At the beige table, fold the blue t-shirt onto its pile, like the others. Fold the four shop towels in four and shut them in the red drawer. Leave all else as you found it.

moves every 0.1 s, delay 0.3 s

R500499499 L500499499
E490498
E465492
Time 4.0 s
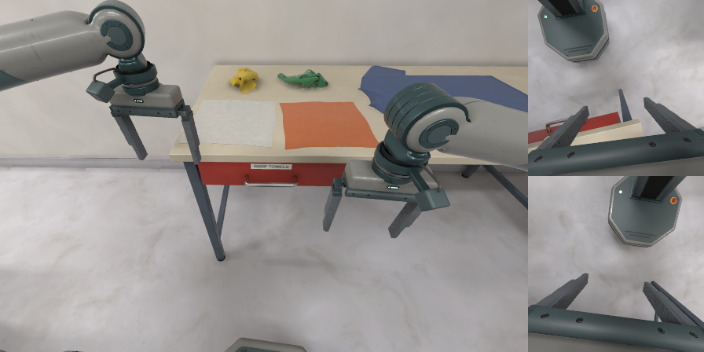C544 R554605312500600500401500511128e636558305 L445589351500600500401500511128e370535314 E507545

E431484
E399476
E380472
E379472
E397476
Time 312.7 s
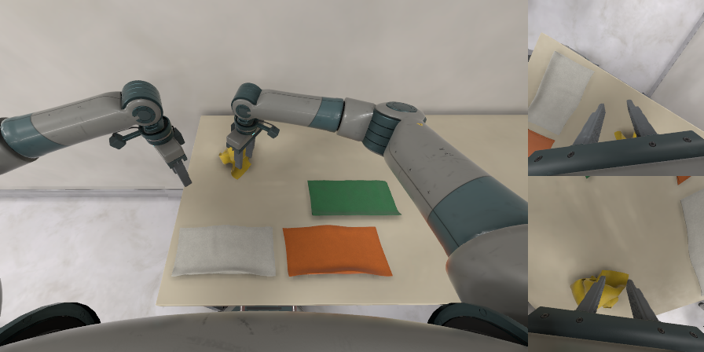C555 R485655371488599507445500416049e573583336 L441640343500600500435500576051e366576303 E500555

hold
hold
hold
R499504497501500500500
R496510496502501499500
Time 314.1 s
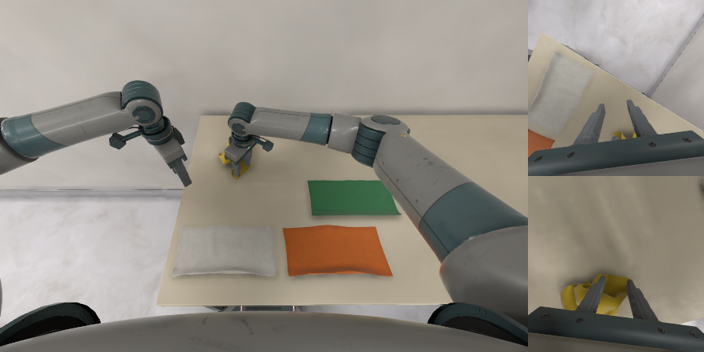C555 R482669372490599510444503417049e568590334 L441640343500600500435500576051e366576303 E500555

hold
hold
hold
hold
R501500499
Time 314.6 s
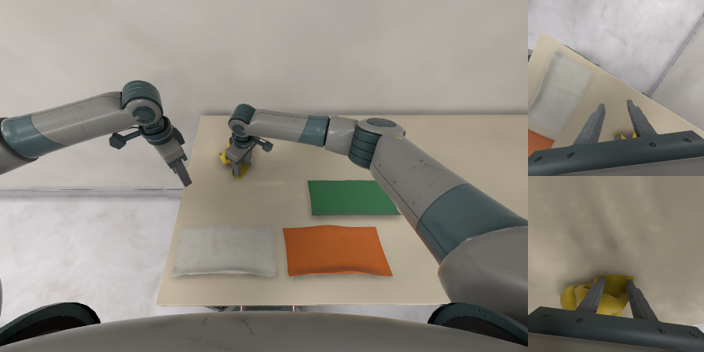C555 R482671375490599510444503417049e566592333 L441640343500600500435500576051e366576303 E500555

R500502499
R500505499
R500505499
R501505500500500500491
R502505501
R503504502500500500490
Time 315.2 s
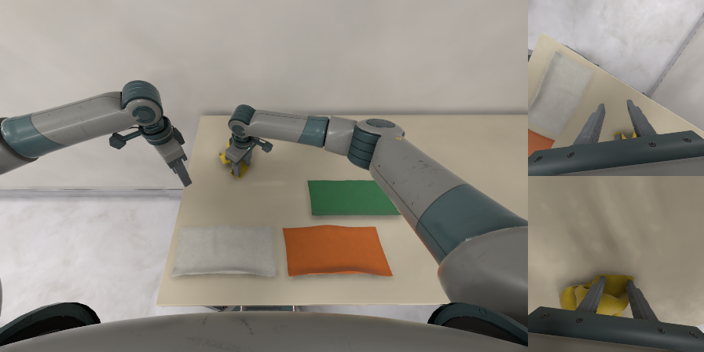C555 R482672375490599510444503417049e566592333 L441640343500600500435500576051e366576303 E500555

R504504503500500500495
R504503503500500500490
R505503503
R505503503501501499494
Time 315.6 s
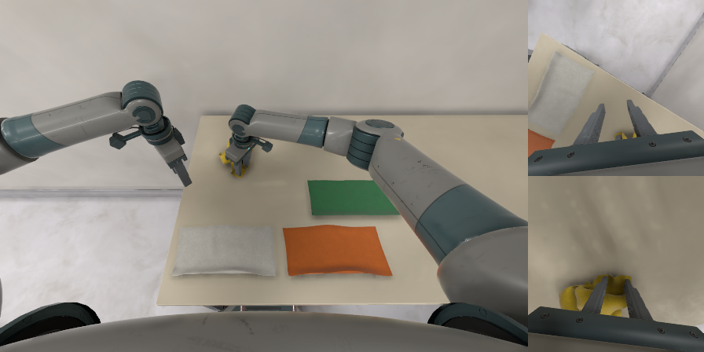C554 R482672376489599510444502417036e566592334 L441640343500600500435500576051e366576304 E500555

R505502503
R505502503501500499494
R505503503
R505503503500500500493
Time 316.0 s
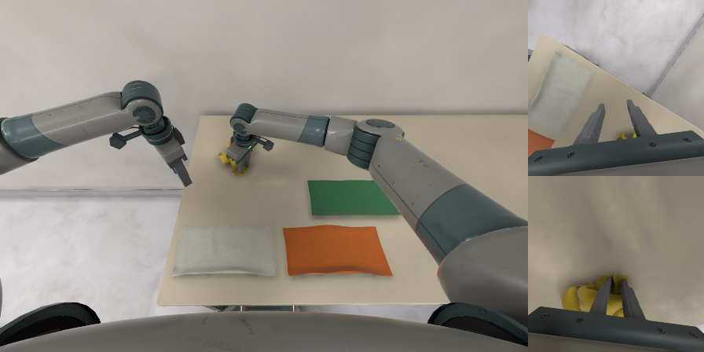C554 R483672377489599510444502417023e566592334 L441640343500600500435500576051e366576303 E500555

R505502503
R504502503500500500496
R504503503
R504502503
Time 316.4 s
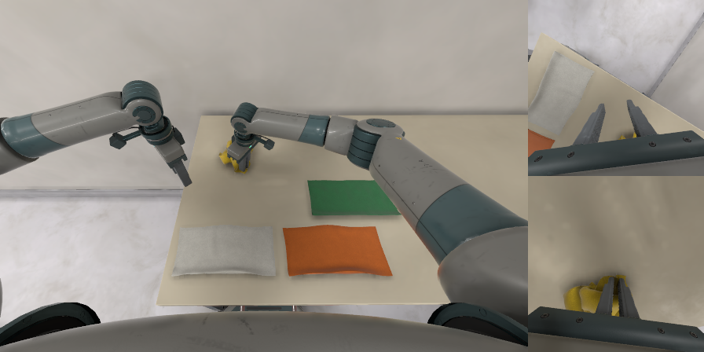C554 R484672378490599510444502417011e566592334 L441640343500600500435500576051e366576303 E500555

R505502504
hold
R504503502
hold
